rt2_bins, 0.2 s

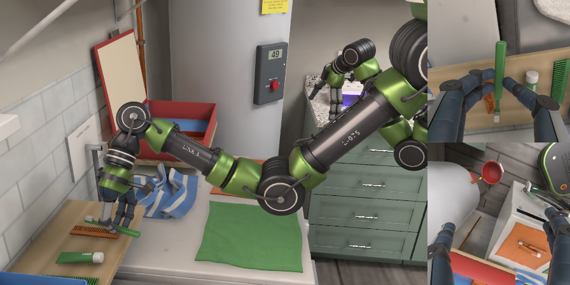R 483 -213 193, 21 1 -98, -87 47 -18, 126, tips 0 -75 146, 12 74 147, -12 74 147. L 533 609 107, 5 5 -100, -38 92 3, 9, tips 0 14 145, 12 -13 146, -12 -12 146. Base. Camera -85 963 628, 62 -67 -42, -73 -68 1

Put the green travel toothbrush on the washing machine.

0 128 128 128 128 128 128 0 128 128 128 128 128 128 128 128 128 118 109 128 133 127 105 255 128 128 128 128 128 128 128 128 128 128 128 128
